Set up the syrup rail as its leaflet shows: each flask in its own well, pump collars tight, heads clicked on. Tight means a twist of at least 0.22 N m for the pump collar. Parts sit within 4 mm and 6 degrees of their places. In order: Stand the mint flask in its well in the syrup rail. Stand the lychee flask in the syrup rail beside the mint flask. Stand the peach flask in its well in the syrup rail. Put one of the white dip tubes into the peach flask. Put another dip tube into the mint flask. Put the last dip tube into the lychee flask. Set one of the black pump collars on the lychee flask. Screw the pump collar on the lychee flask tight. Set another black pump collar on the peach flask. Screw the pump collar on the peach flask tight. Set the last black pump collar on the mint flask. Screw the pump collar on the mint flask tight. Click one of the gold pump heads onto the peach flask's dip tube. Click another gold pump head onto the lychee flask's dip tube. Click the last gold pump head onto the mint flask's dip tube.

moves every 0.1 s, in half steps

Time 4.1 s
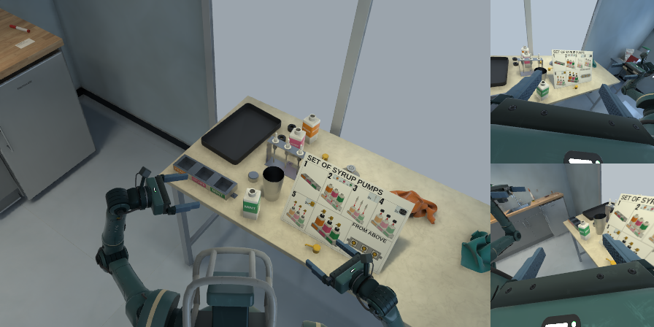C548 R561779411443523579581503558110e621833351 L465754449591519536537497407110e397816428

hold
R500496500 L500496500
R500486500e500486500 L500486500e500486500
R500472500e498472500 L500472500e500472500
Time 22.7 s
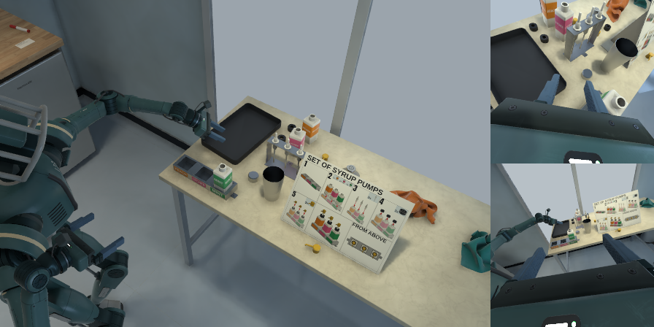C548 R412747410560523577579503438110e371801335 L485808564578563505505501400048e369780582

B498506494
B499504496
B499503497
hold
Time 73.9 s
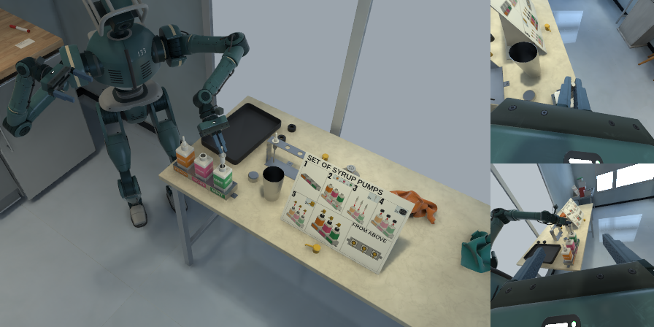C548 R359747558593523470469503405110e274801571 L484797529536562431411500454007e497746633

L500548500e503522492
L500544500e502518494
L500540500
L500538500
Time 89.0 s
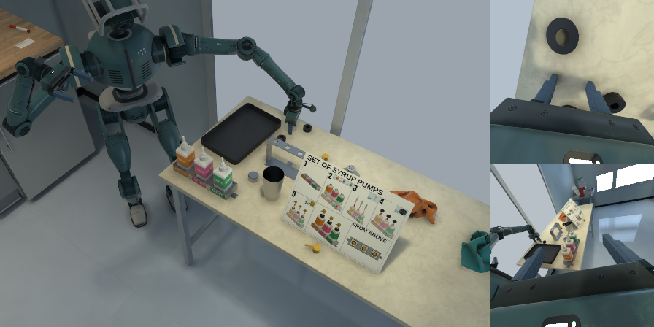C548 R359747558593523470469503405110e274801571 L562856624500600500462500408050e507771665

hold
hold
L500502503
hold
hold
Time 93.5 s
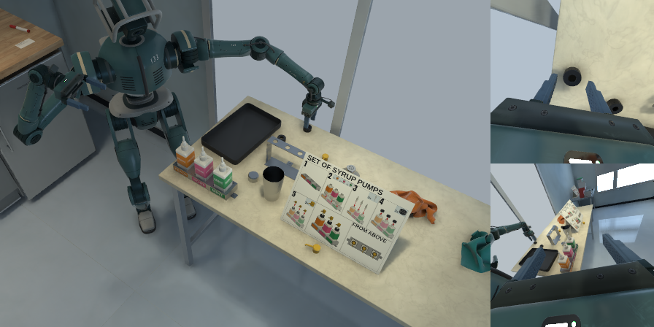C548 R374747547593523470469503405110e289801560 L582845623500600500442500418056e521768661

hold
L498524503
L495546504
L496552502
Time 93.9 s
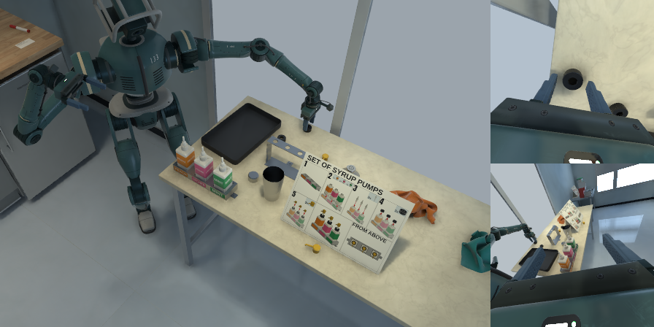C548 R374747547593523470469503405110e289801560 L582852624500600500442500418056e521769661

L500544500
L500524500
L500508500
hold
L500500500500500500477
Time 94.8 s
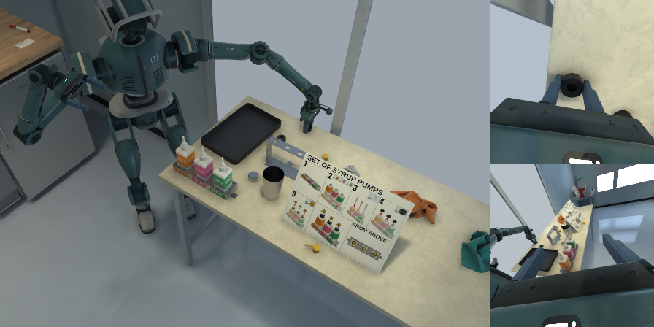C548 R374747547593523470469503405110e289801560 L582856624500600500442500418039e521772658

hold
L500500500500500500493
L500500500500500500504
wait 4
L495478497500498500500
L487456491500494500500
L465444477500488500500
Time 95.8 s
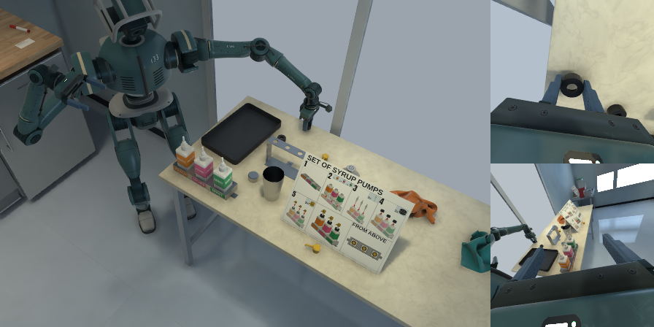C548 R374747547593523470469503405110e289801560 L580850623500600500445500417039e521770661

L440446460500484500500
L424452448500482500500
L416460445500482503500
L413464443500480503500
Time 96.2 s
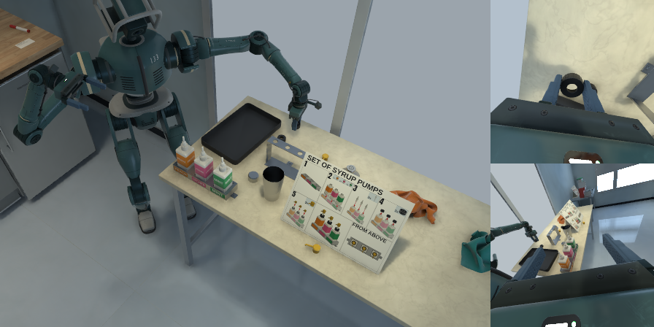C548 R374747547593523470469503405110e289801560 L563840612500600500456500410039e520766670

L414464441499480502500
L414464441499480502500
L414464441502482501500e500488486
L414464441502482501500e503482478
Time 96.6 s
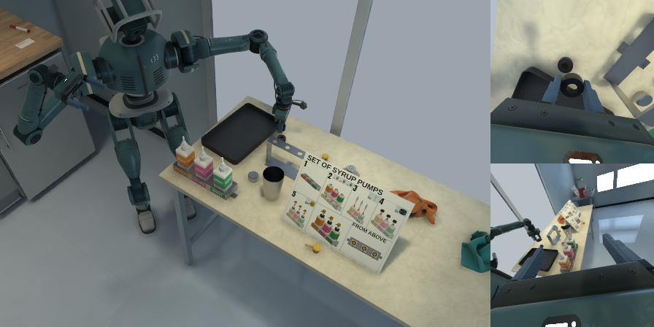C548 R374747547593523470469503405110e289801560 L545832600501600500469501405039e520765670

L416464442499480502500e504480473
L414464441499480502500e505482469
L416464442502482501500
L414464441502482501500
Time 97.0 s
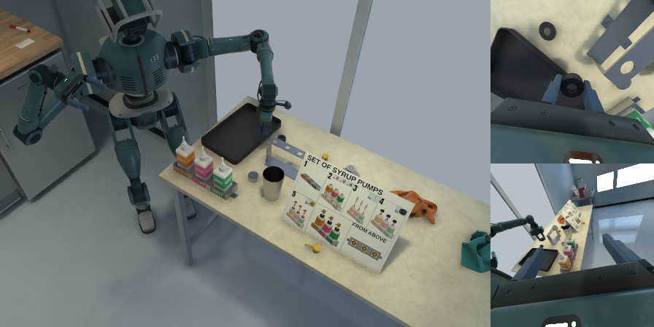C548 R374747547593523470469503405110e289801560 L526824588500600500483500402039e521761663

L414462441500480500500
L416462442500480500500
L416462442499480502500
L416464442499482502500e492464435
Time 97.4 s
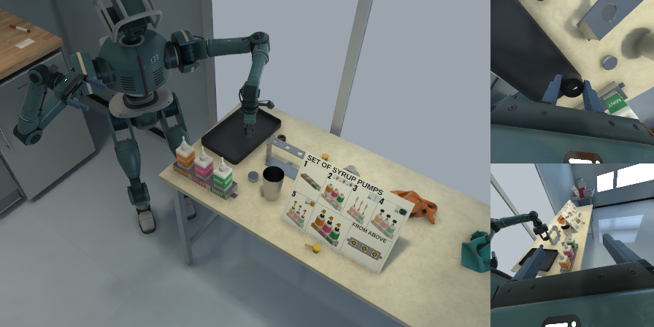C548 R374747547593523470469503405110e289801560 L507816576500600500497500400039e521756651

L414464441500482500500
L414462441500480500500
L416464442499480502500
L416464442499482502500
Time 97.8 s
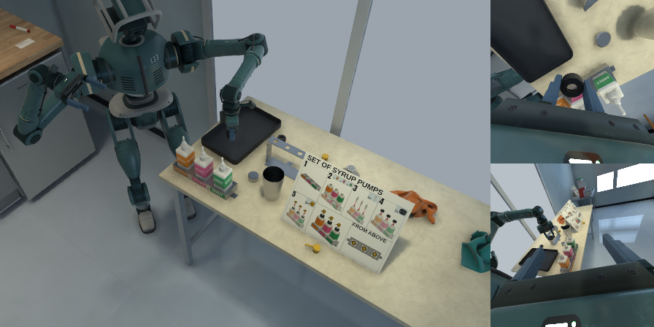C548 R374747547593523470469503405110e289801559 L489808564500600500511500401039e517748636

L416462442500482500500
L414464441500480500500
L416466442500480500500
L422478447500484500500e454474433
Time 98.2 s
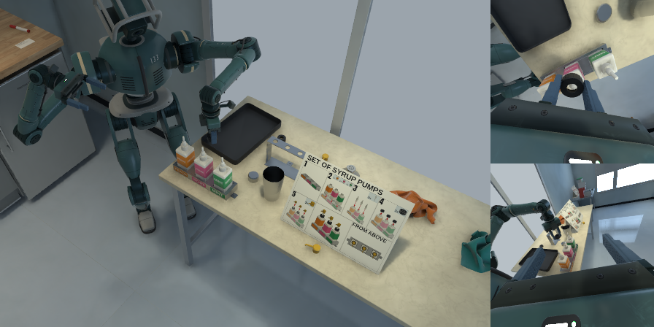C548 R374747547593523470469503405110e289801559 L470801552500600501525501403039e509742619

L434492455499486502500e459482444
L458512470497490500500
L480524486498494499500
L495520497500496500500
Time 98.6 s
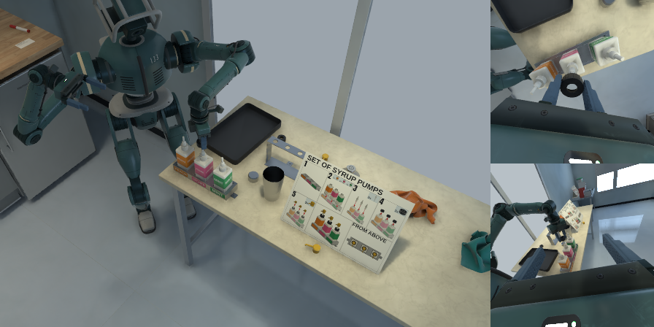C548 R374747547593523470469503405110e289801560 L462804546500600500531500405039e502741610

L498508499
hold
hold
L500504500500496500500
L502510501500492500500
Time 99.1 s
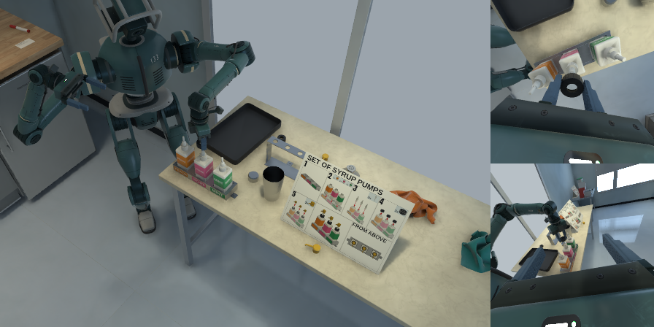C548 R374747547593523470469503405110e289801560 L462804546500600500533500406039e502741610

L502516501500490500500
L502516501500490500500
L502516501500490500500
L502516501500490500500
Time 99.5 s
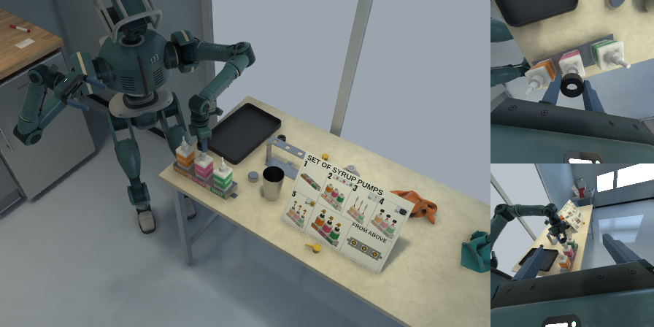C548 R374747547593523470469503405110e289801560 L462808546500600500540500408039e503742609

L500518500500486500500
L500522500500484500500
L500524500500484500500
L500524500500484500500
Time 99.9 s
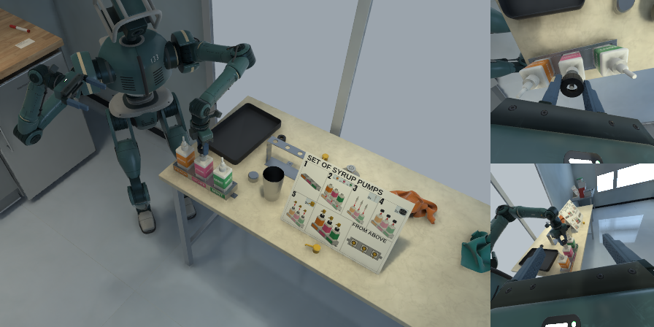C548 R374747547593523470469503405110e289801560 L463812546499600500550500413039e503744609

L500524500498484499500
L500524500498486499500
L500518500500488500500
L500512500500490500500
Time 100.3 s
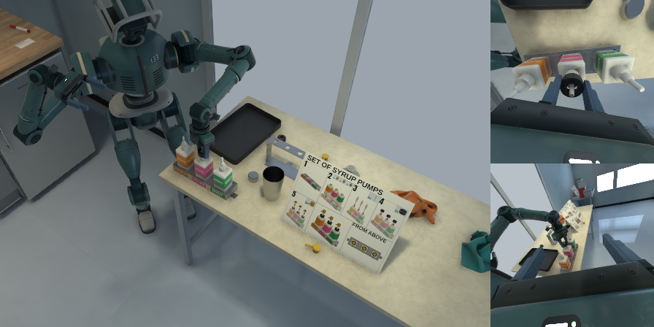C548 R374747547593523470469503405110e289801560 L463817546500600499559500419039e503746608

L500510500500492500500
L500512500500492500500
L500512500500494500500
L500510500500494500500
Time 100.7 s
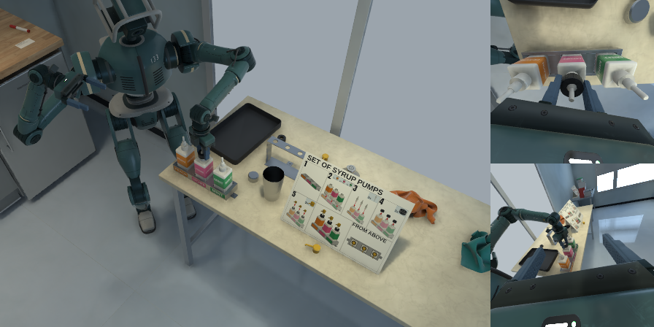C548 R374747547593523470469503405110e289801560 L463819546500600499563500423039e503747608

L500506500
L500506500
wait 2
L500504500
L500504500500508500500
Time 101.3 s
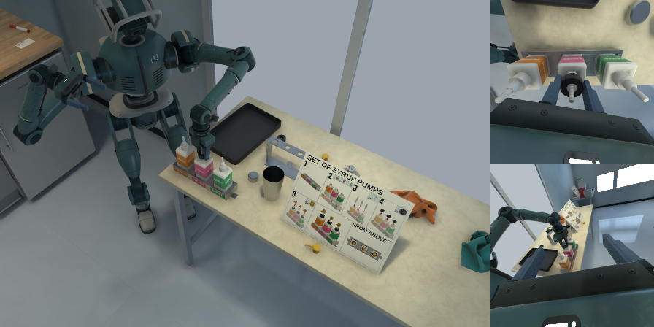C548 R374747547593523470469503405110e289801560 L463819546500600499564500424039e503747608

L500504500500546500500
L500504500500588500500
L499504502500610500500e503508500
L499504502498614499500
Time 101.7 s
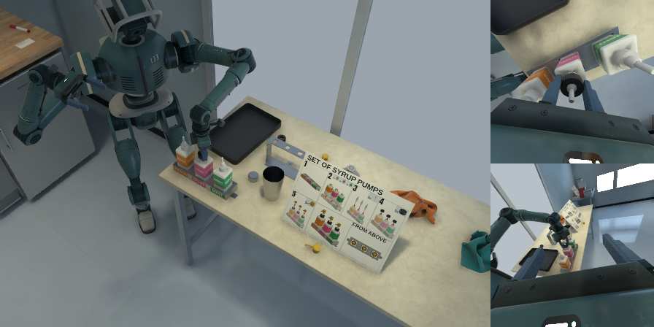C548 R374747547593523470469503405110e289801560 L463820546500600499517500401039e504748608

L500504500498614499500
L501504498500616500500
L501504498500614500500
L501504498500614500500
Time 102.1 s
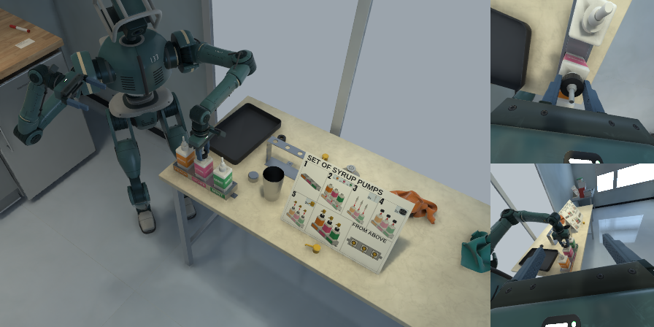C548 R374747547593523470469503405110e289801560 L462820546500600499439499421039e504751608

L502504501500614500500e503508502
L502504501499616502500
L503504502499616502500
L503504502500614500500
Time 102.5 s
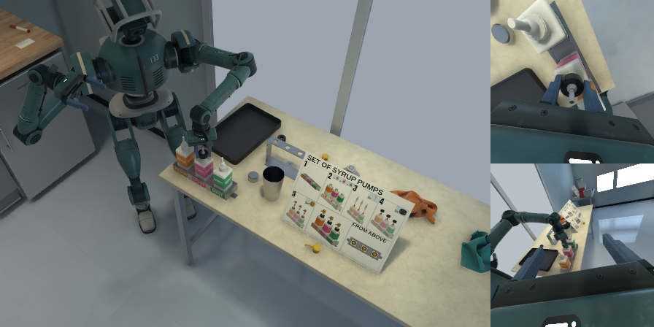C548 R373747547593523470469503405110e289801560 L463820546499600499400499493039e505753608

L503504502500614500500
L502506504500614500500e503506502
L502506504500614500500
L500506503501614498500
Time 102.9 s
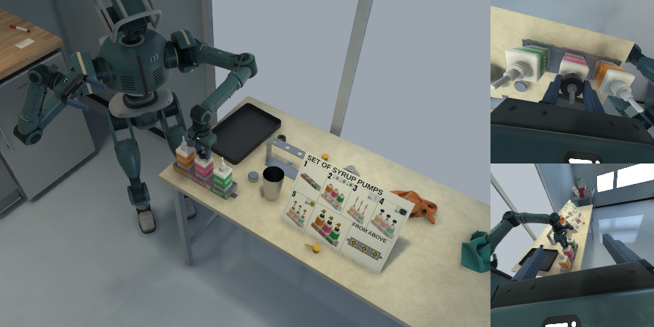C548 R373747547593523470469503405110e289801560 L463820546499600498427500568039e506755609

L500506503501614498500
L500506503501616498500
L502506501502616501500e502506501
L502506501502614501500
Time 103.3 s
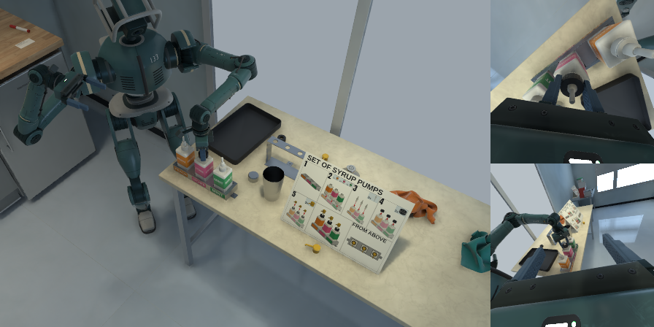C548 R374747547593523470469503405110e289801560 L462820546499600499502501600039e506756608

L503506500501614498500
L504506501501614498500
L504506501500614500500
L504504501500614500500e500502500
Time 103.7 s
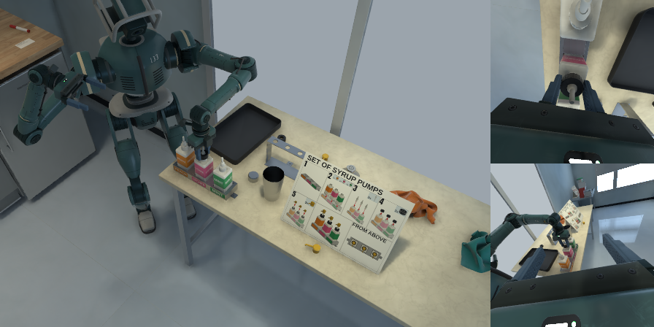C548 R373747547593523470469503405110e289801560 L462820546499600499575501566039e506758608

L504504501501614498500
L503506500501614498500
L503506500501614498500
L502506501500608500500
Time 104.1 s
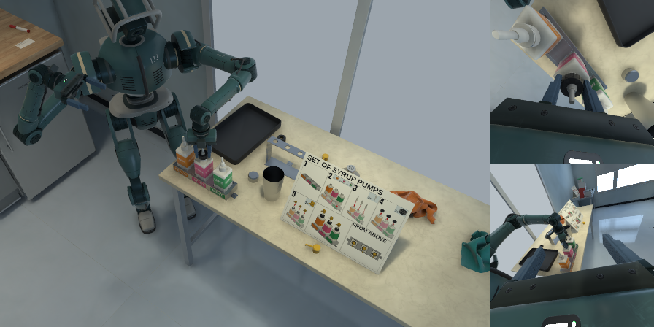C548 R374747547593523470469503405110e289801559 L462820546499600500599501489039e506759608

L502504501500570500500
hold
L503504500501506498500
hold
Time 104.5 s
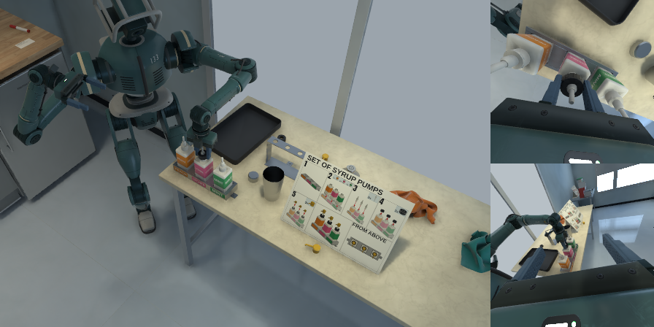C548 R374747547593523470469503405110e289801559 L462820546499600500592500460039e506760608

hold
L500500500500500500500
hold
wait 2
L501500498500500500510
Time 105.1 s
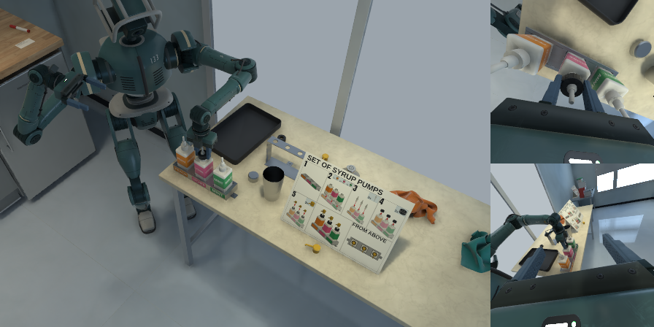C548 R374747547593523470469503405110e289801559 L462820546499600500591500459039e506760608

hold
L500500500
hold
L500500500500498500500
L502502501501464498500
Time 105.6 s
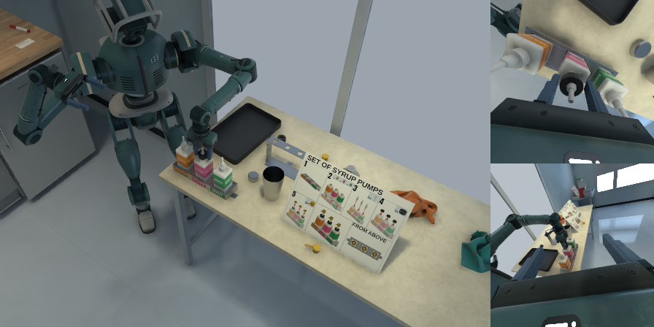C548 R374747547593523470469503405110e289801559 L463820546499600500592500460049e506760608

L502504501501420498500
L500502500500396500500
L500502500500390500500
L499500502500390500500e498492499
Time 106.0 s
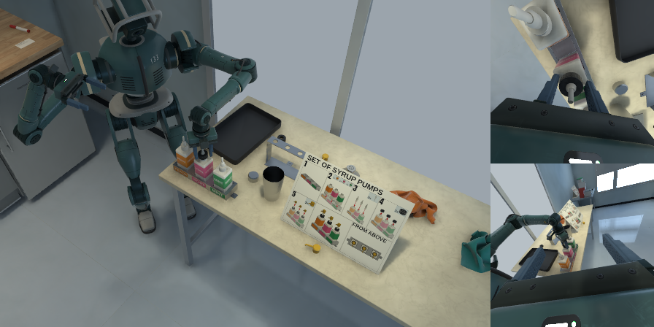C548 R374747547593523470469503405110e289801559 L463821546500600500593500536049e506760608

L499500502501390498500
L500500500501390498500
L500502500502390501500
L500500500500390500500e500490503
